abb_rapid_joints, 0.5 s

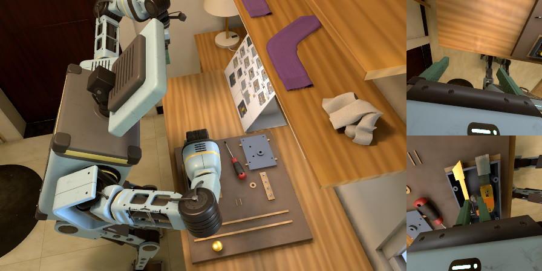R joints 138 28 -108 123 -82 74 -2, 390 -85 85, 0 0 -100, -100 -6 0, 18. L joints 28 110 40 123 129 -107 46, 317 364 324, 0 0 -100, 0 -100 0, 110. Torso joints 360. Base. Camera 383 -764 1152, 2 63 -78, 99 -13 -7
T_ROB_R: MoveAbsJ [138.1,27.6,-108.3,123.0,-81.9,73.6,-1.9], vmax, fine, tool0;
T_ROB_R: g_MoveTo 17.6;
T_ROB_L: MoveAbsJ [28.2,110.5,39.7,122.5,128.9,-106.9,46.3], vmax, fine, tool0;
T_ROB_L: g_MoveTo 110.0;
Set_torso [360.4];
Set_base [0.0,0.0,0.0];

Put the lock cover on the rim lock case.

T_ROB_R: MoveAbsJ [134.2,19.8,-104.5,99.7,-78.9,78.5,-51.0], vmax, fine, tool0;
T_ROB_R: g_MoveTo 39.6;
T_ROB_L: MoveAbsJ [28.3,110.5,39.8,122.4,129.0,-107.0,46.3], vmax, fine, tool0;
